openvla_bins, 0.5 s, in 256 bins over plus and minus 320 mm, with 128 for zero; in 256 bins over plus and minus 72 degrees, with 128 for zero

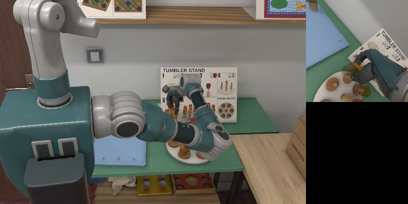R 97 30 1355, -3 84 54, -36 -52 78, 40, tips 15 19 125, 24 73 126, 7 73 126, -10 42 56, -22 41 51. Base. Camera 1867, 4 -83 -56

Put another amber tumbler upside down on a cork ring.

145 129 133 127 134 132 66 128 128 128 128 128 128 128 128 128 128 128 128 128 128 128 128 128 128
